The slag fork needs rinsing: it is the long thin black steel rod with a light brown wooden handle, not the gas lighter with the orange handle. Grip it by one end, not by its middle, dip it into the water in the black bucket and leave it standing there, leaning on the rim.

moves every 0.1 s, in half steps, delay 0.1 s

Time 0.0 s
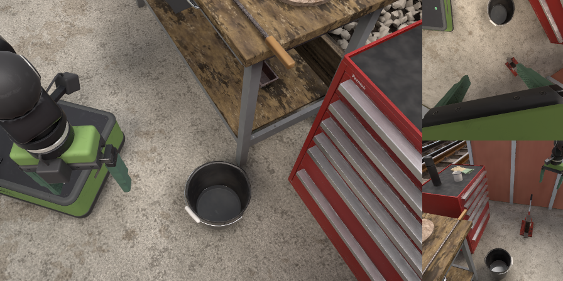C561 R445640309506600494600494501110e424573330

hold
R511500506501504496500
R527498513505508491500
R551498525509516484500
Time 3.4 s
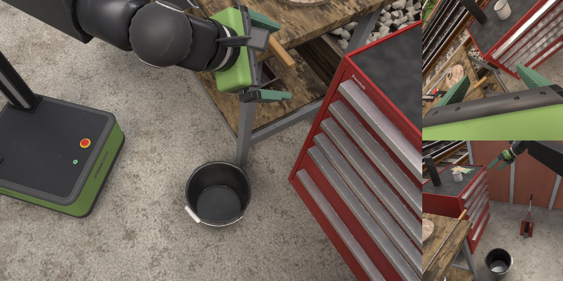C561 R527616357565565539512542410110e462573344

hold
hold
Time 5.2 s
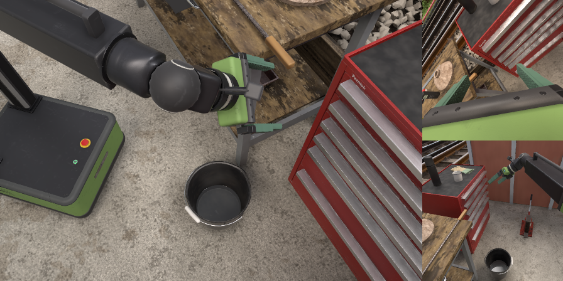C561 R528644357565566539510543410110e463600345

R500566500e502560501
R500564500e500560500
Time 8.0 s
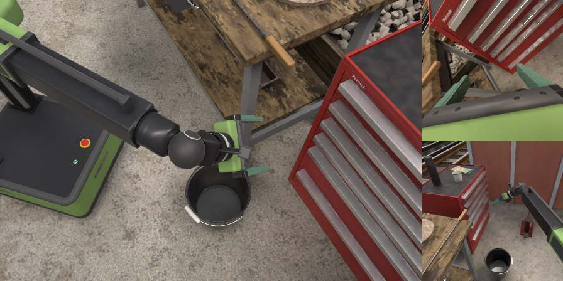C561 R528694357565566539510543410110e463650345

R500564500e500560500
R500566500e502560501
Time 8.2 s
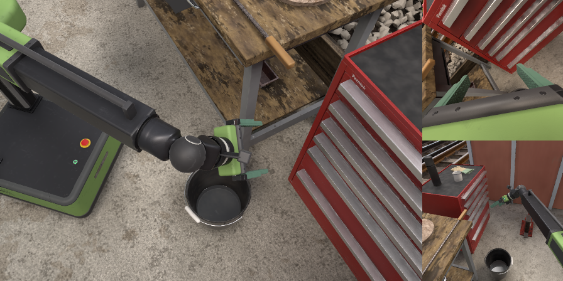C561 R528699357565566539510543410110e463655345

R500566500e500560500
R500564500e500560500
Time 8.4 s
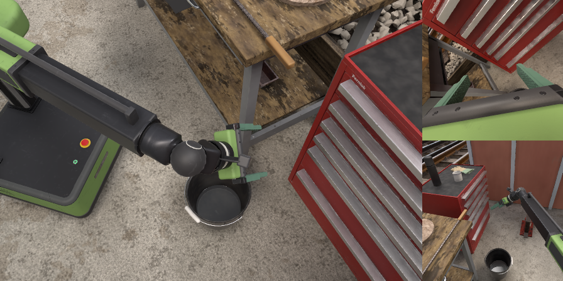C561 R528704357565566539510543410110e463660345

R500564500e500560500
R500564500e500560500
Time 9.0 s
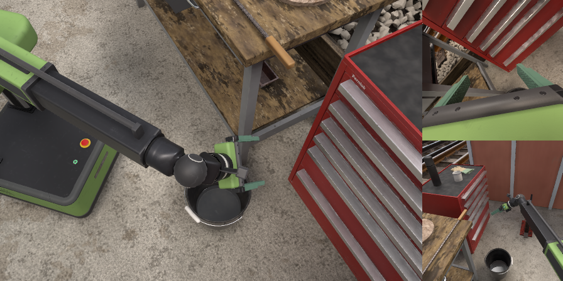C561 R528719357565566539510543410110e463675345

R500554500e496560499
R500542500e495550496
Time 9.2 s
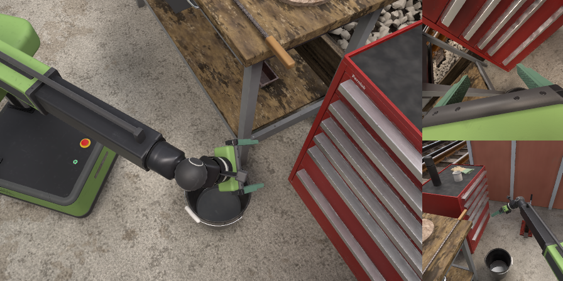C561 R528724357565566539510543410110e463680345

R500528500e496534499
hold
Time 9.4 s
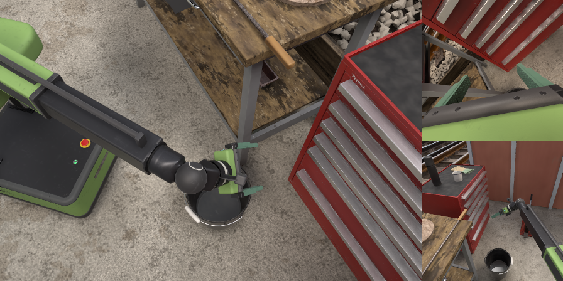C561 R528728357565565539511543411110e463685344

hold
hold
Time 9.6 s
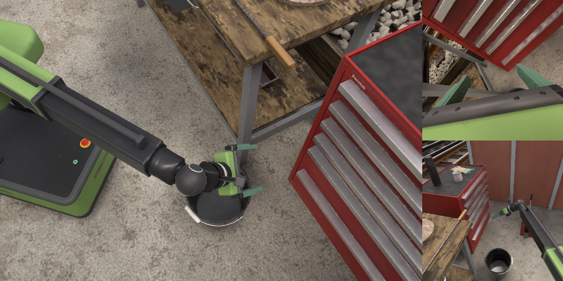C561 R528730357566564539511544411110e463687344

R503494511506500500500
R505486525516500501500
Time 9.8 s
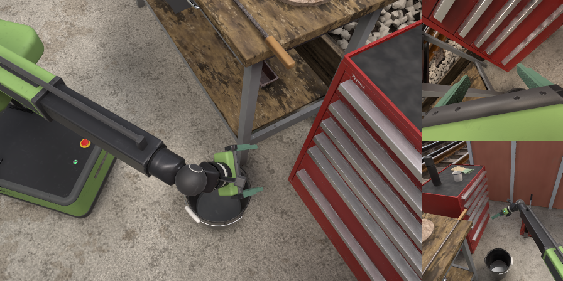C561 R528730357566564539511544411110e463687344

R509474545529502503500
R511464558539502504500
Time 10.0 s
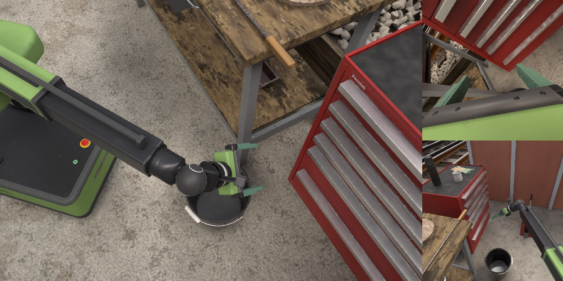C561 R528729359565563541511546412110e463687344

R512454567545500504500
R514448569547498504500
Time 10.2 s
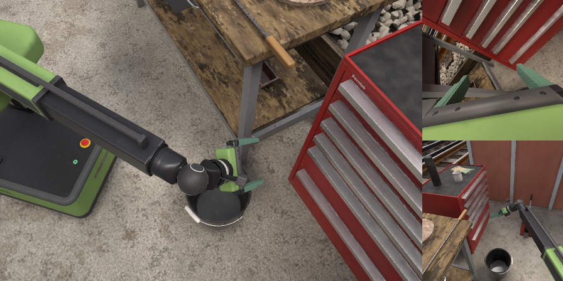C561 R529727363565560547510555417110e464687345

R511444571549498505500
R511442571548496507500
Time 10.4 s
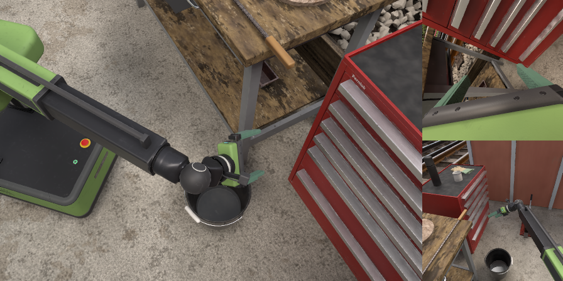C561 R530723369564554554509565425110e465687345

R509438570548494507500
R510436568548492507500
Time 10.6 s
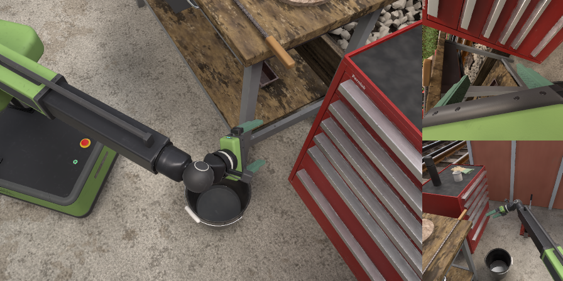C561 R531718374563547561508575434110e467687346

R510432568548492507500
R510430568548490509500
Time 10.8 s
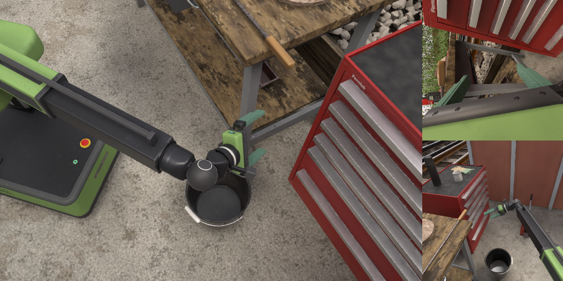C561 R532713380561540569508583445110e469687347

R511428573548490509500
R512426575546488508500
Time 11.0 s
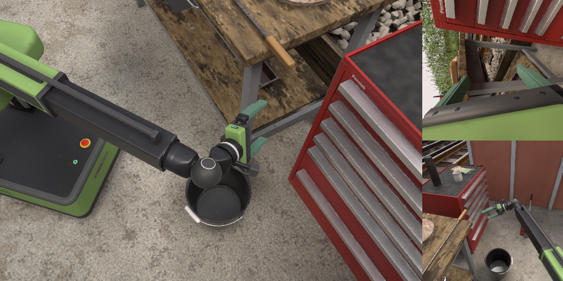C561 R532708386559532575506590457110e472687348

R514424582546486508500
R518424588545484510500
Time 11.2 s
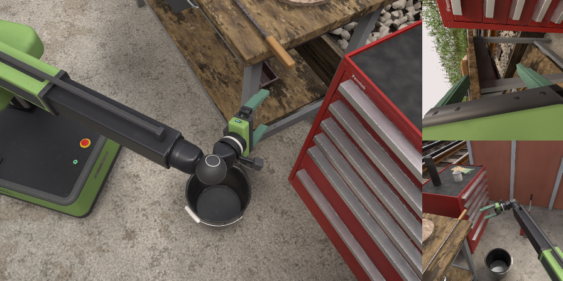C561 R533702392555523580505595469110e474687350

R527430601541484509500
R536438612536484507500
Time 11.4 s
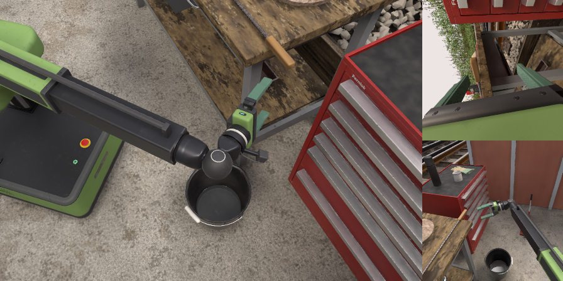C561 R535696399551514585503598481110e478687354

R540454611525488506500
R541470603516492503500
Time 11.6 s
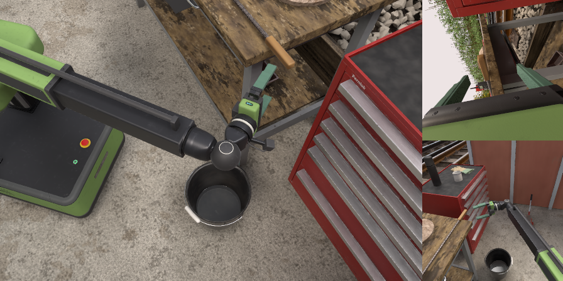C561 R537691407547506588501600492110e483687359

R537482589510496501500
R531490573
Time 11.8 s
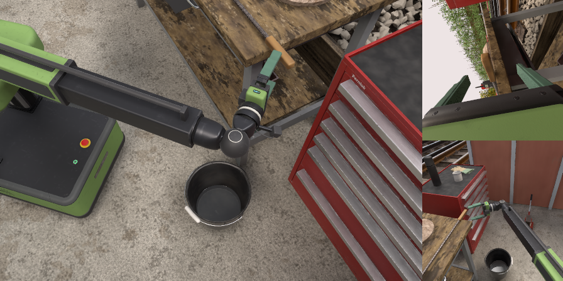C561 R541688417544502590500600498110e488687366

R524496556
R518498541
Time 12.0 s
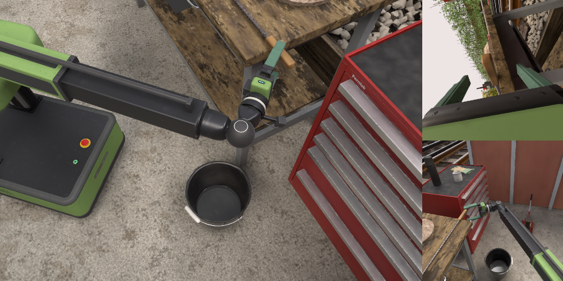C561 R544687423544500590500600500110e491687372

R511500525
R505500512
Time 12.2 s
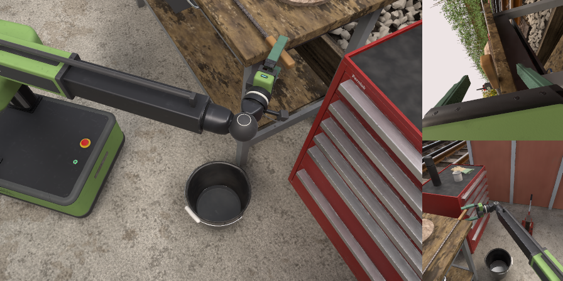C561 R545687427544500590500600500110e493687375

hold
hold
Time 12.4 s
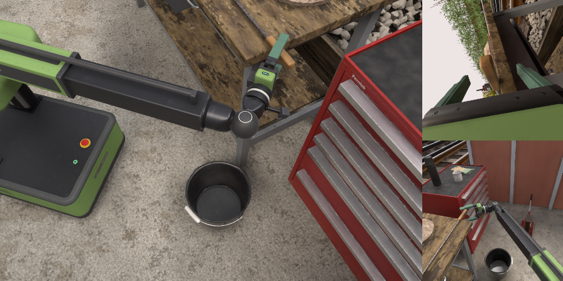C561 R546687428544500590500600500110e493687377

hold
R508500509500500500460
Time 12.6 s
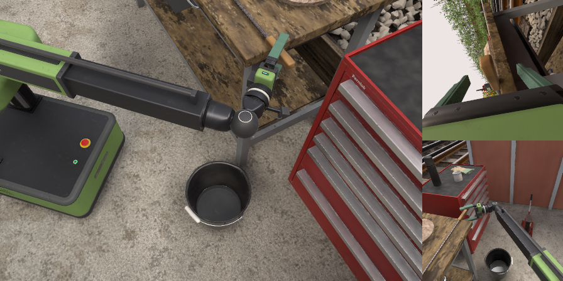C561 R546687429544500590500600500110e493687377

R514498515501500498460
R519498521501500498460
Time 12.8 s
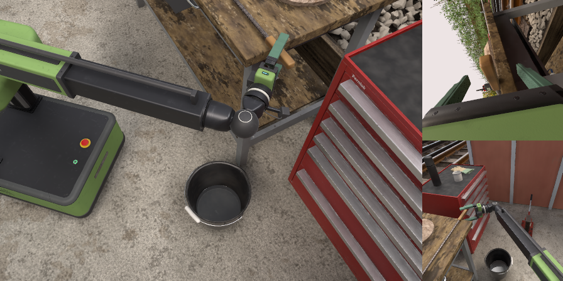C561 R546687429544500590500600500103e493687377

R517496518501500498460
R511498512500500500460
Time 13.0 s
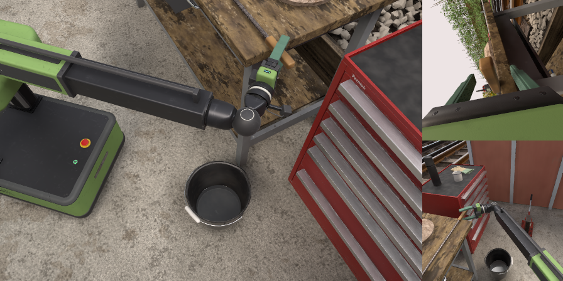C561 R548687430544500590501600500074e495687378

R505498506502500501460
R502498501502500501460
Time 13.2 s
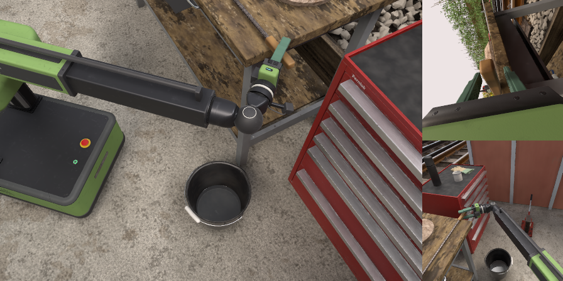C561 R549686432544500590501600500045e496687380

R500494500504500501469
R500488500508500502500
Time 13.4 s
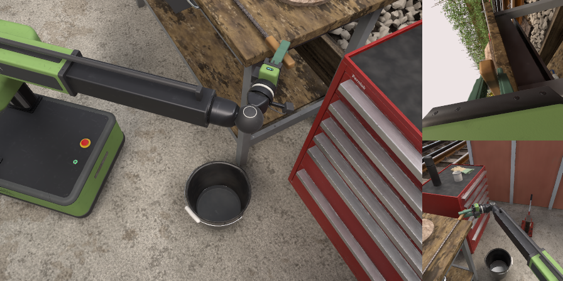C561 R549686432544500590500600500022e496687380

R501482498511500506500
R501476498516500509500
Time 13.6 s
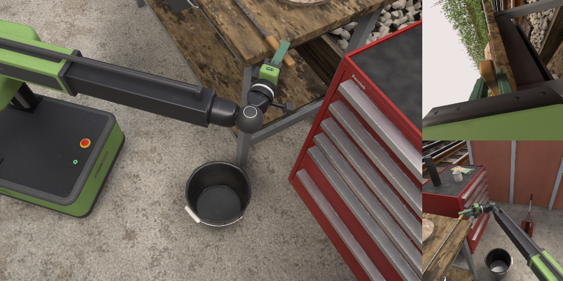C561 R549686432544499590501600500022e496687380

R501472498518500510500
R501474498516500509500
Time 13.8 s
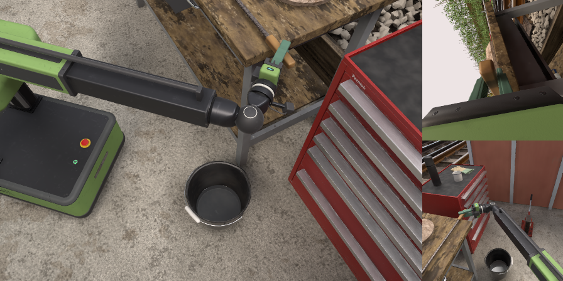C561 R549685432544498590499600503022e496687380

R500476500517500507500
R500482500
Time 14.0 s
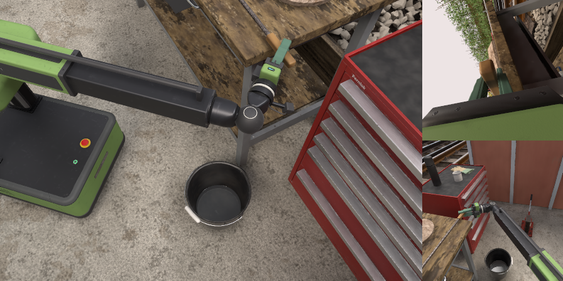C561 R549684432544495590497600507022e496687380

R500486500511500506500
hold
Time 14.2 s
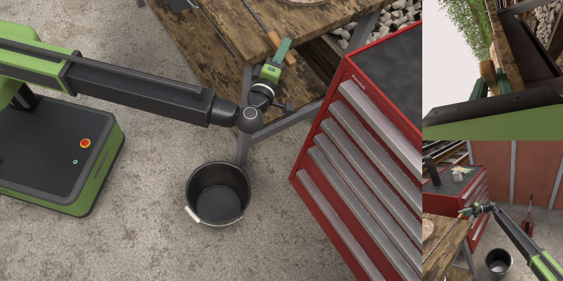C561 R549683432544493590496599509022e496687380

R498490499507500504500
hold
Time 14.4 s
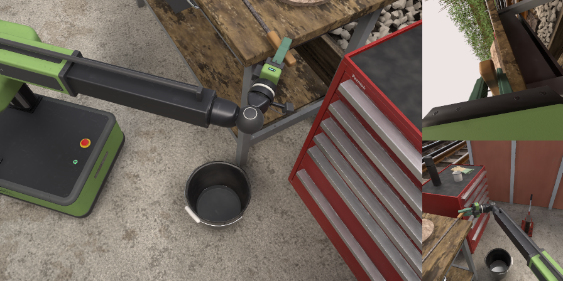C561 R549682432544493590496599510022e496687380

hold
R494490486507500504500
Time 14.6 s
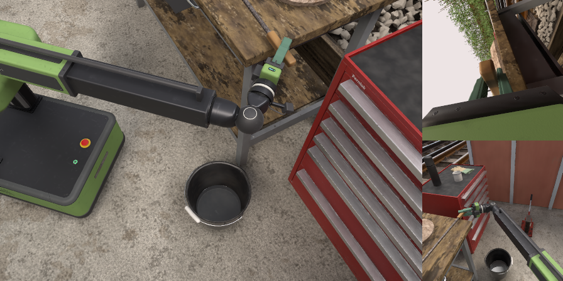C561 R549682432544493590495599510022e496687380

R488488471509502505500
R479486447511502506500
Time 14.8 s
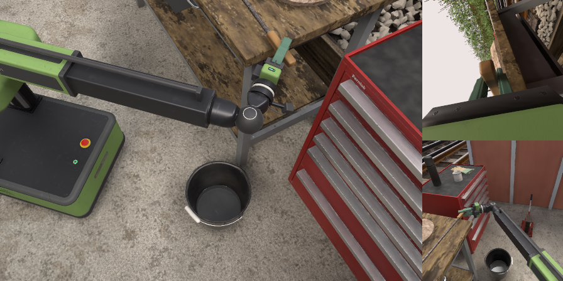C561 R549682431544493590495599510022e496687379

R472484430511502506500
R463486406511502506500
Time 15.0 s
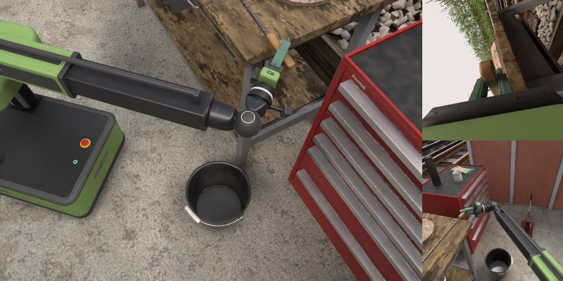C561 R548682428544492589494599512022e494687377

R456488387510504503500
R451490377e447494397
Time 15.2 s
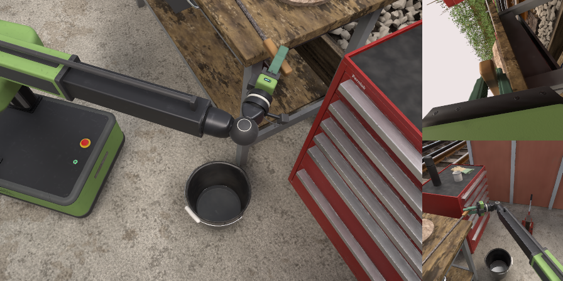C561 R545681421544491589493599513022e492687371

R448494374504506501500e446494393
R448500374499506502500e444490392
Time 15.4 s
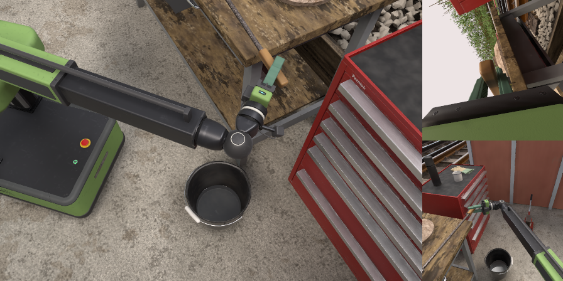C561 R541681411545490589494599514022e488688362

R448506374497506501500e443492394
R449514375494506500500e443494394
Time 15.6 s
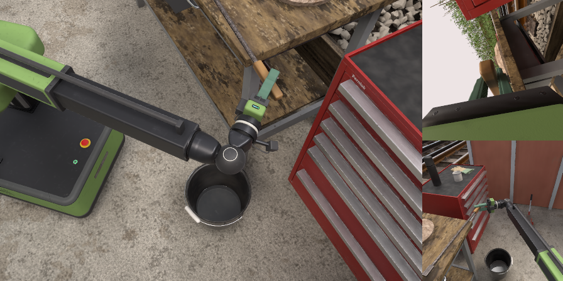C561 R537682401546491588494599513022e483687353

R451522375490508499500e443494396
R451530377484510497500e442494400
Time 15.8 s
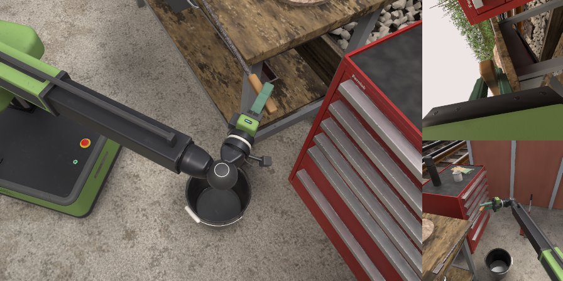C561 R532683391547494588495599510022e479687344

R453536378480512498500e438494403
R454544381478512497500e439494407
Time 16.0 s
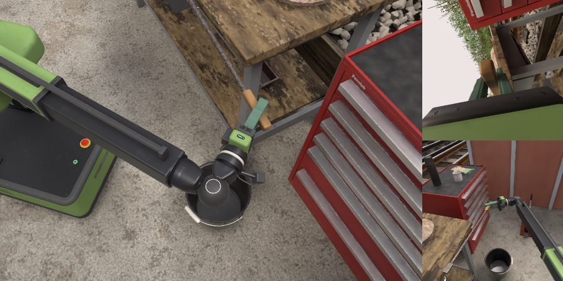C561 R528686380549498587497600504022e474687336

R458550382473512498500e442494412
R461558385469514499500e441496422
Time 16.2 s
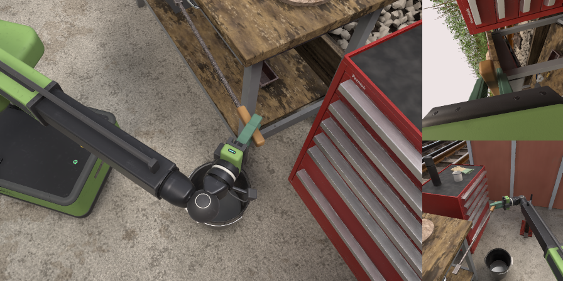C561 R524690370552505585499600495022e469687328

R462562389467516498500e440494433
R466562397465516499500e440496445
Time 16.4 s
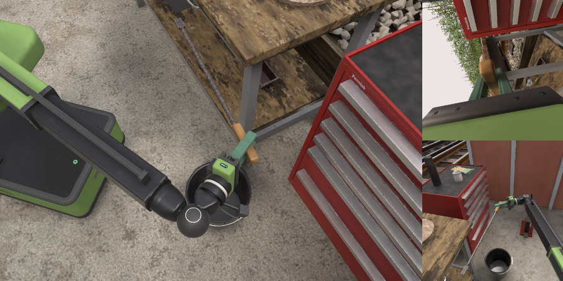C561 R521696361555513582500599485022e464687321

R468564402464518501500
R472562409464518501500
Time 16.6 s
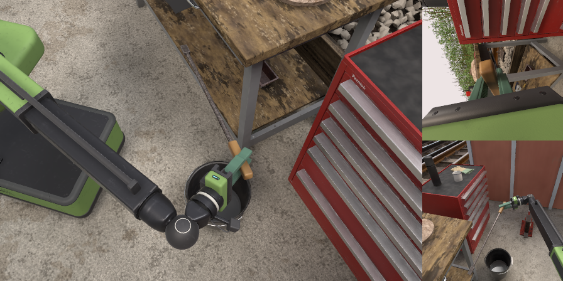C561 R518702352560522577500596473022e459687316

R475560414465520504500
R477556421465520504500
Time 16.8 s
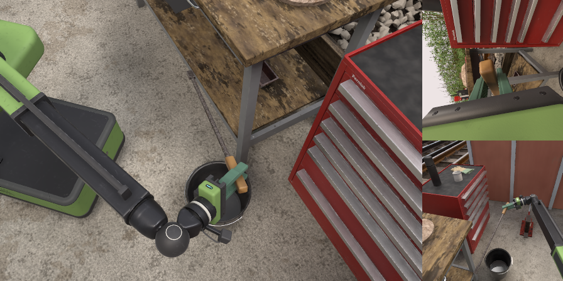C561 R516708344564531571499592461022e455687313

R477554426467520504500
R477550432465520504500
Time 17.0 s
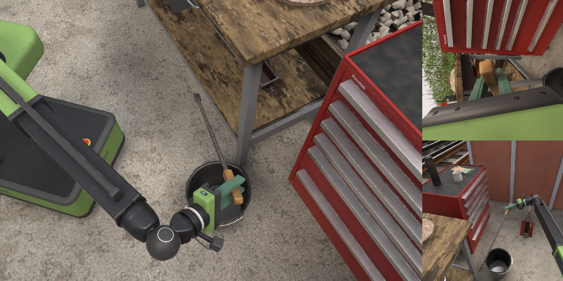C561 R514713337568539562496587450022e450687312

R478546438467522506500
R480538445469520505500
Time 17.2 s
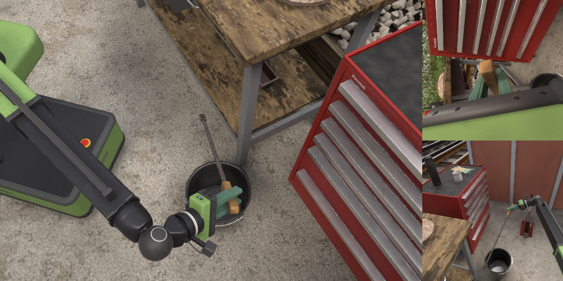C561 R512718331571546553493580440022e447687313

R483530455473520506500
R486524464478516503500
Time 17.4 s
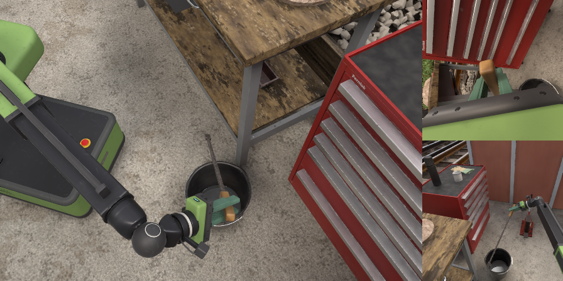C561 R511722326574553543488572432022e443686315

R490518472484514503500
R492512479489510503500
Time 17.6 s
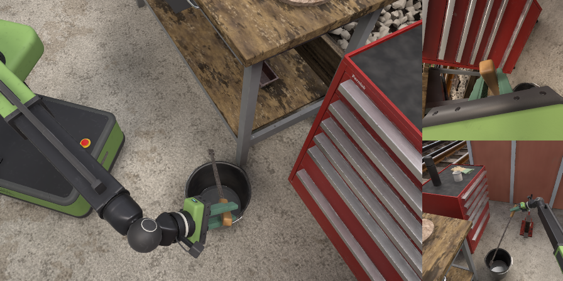C561 R509724323575556534484566427022e441686317

R494508486492506504500
R496504492497504501500
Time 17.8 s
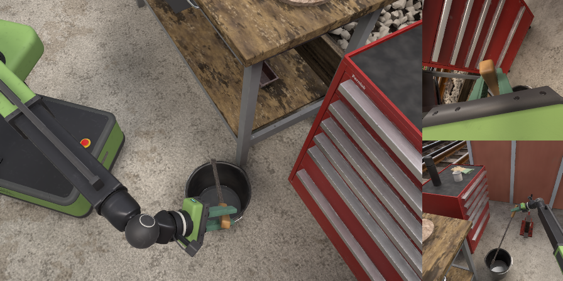C561 R509726321576558528481562424022e440686319

hold
R498498499
